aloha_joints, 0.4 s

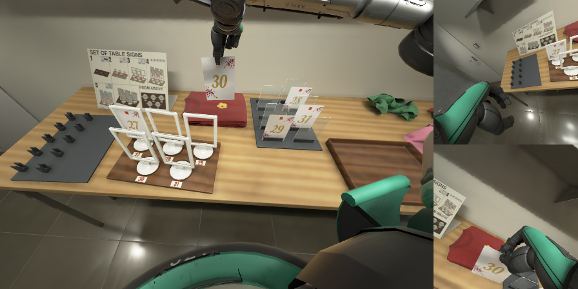R joints 113 46 -99 104 -122 80 -93, 576 -175 368, 24 3 -97, 89 -42 21, 0, tips 15 42 123, 24 50 125, 7 51 124, -10 42 56, -22 42 51. L joints 109 116 -57 123 98 -100 19, 243 472 453, -2 0 -100, -98 -21 2, 22, tips 15 -28 124, 24 -65 125, 6 -65 125, -10 -40 66, -21 -39 60. Torso joints 356. Base. Head -17 48. Camera 89 -23 560, 62 -19 -76, -29 -96 1
[1.905, 2.023, -1.001, 2.142, 1.717, -1.754, 0.325, 0.23, 0.015, -0.028, 0.124, 0.024, -0.065, 0.125, 0.006, -0.065, 0.125, -0.010, -0.040, 0.066, -0.021, -0.039, 0.060, 1.977, 0.800, -1.724, 1.811, -2.129, 1.403, -1.622, 0.00, 0.015, 0.042, 0.123, 0.024, 0.050, 0.125, 0.007, 0.051, 0.124, -0.010, 0.042, 0.056, -0.022, 0.042, 0.051, 0.356, 0.000, 0.000, 0.000, -0.292, 0.838]

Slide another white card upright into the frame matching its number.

[1.906, 2.025, -1.002, 2.143, 1.718, -1.753, 0.324, 0.23, 0.015, -0.028, 0.124, 0.024, -0.066, 0.126, 0.006, -0.065, 0.125, -0.010, -0.041, 0.065, -0.021, -0.039, 0.060, 1.997, 0.504, -1.673, 1.716, -2.074, 1.572, -1.484, 0.00, 0.021, 0.082, 0.097, 0.016, 0.026, 0.112, 0.005, 0.031, 0.111, -0.011, 0.042, 0.056, -0.021, 0.041, 0.052, 0.356, 0.000, 0.000, 0.000, -0.292, 0.838]
